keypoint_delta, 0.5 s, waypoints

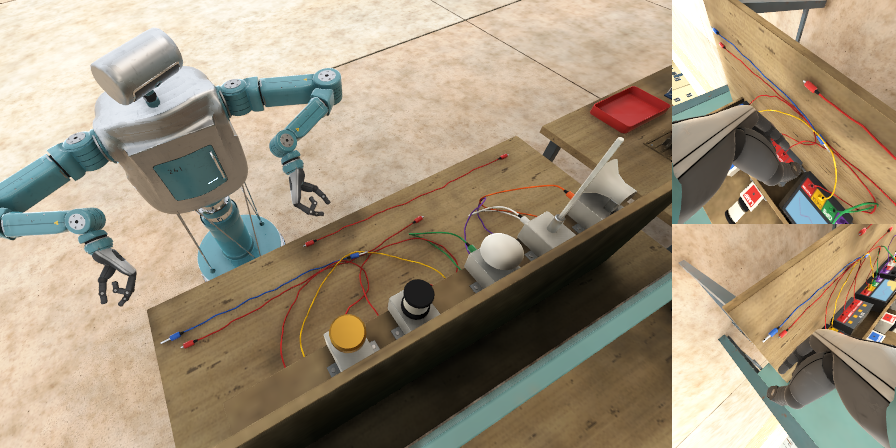R -658 838 375, -23 47 -85, 89 45 1, 13, tips 15 27 124, 15 67 126, 7 43 74. L -99 838 662, 83 47 -29, 50 -43 75, 13, tips 15 -27 124, 15 -67 125, 6 -44 74. Base. Camera 995, -6 81 58, 100 7 0

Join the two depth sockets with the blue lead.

R593517458434514553423498525t501500500i500500500m500500500 L504517398493515582521499576t500500500i499500500m500500500 B500500500
